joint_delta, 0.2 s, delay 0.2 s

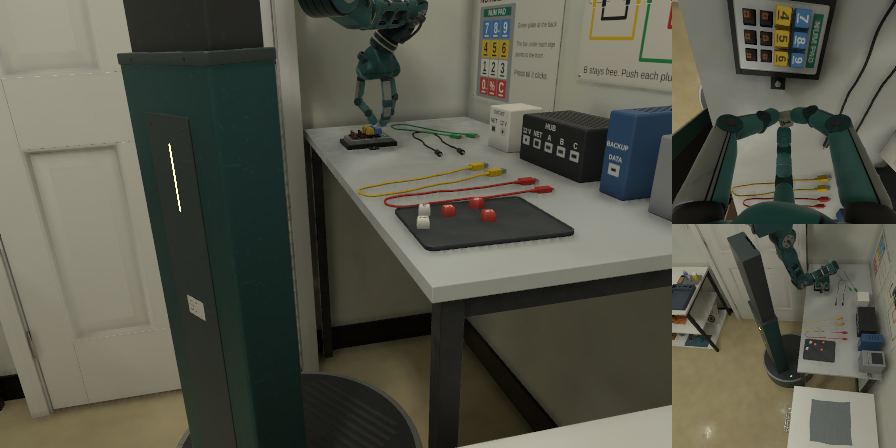R joints -4 9 82 36 -105 69, 403 84 77, 4 -1 -100, 49 -87 3, 16, tips 0 -15 152, 15 9 152, -14 8 152. Torso joints 837. Base. Camera -521 -652 269, 67 65 -36, 68 -73 -4

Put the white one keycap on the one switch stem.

R394566402538656686485t500504499i497499499m503498499 B500500500
